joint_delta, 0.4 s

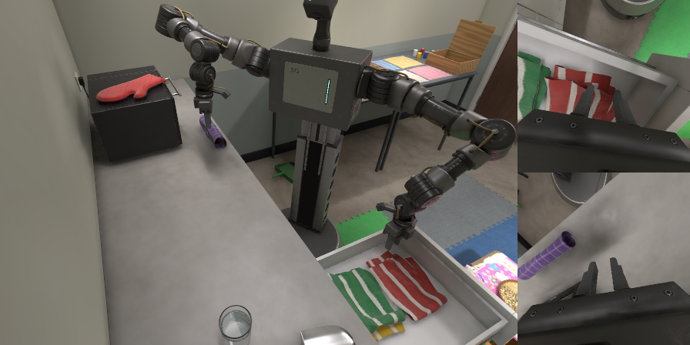R joints 134 53 -123 142 -72 18 50, 357 -331 1111, 0 0 -100, 82 57 0, 24. L joints 84 70 -123 113 -54 -16 -170, 349 468 836, 0 0 -100, -88 47 0, 35. Torso joints 805. Camera 1209 396 1739, -68 -39 -63, -50 87 0

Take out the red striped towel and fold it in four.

L471478499475529494495500
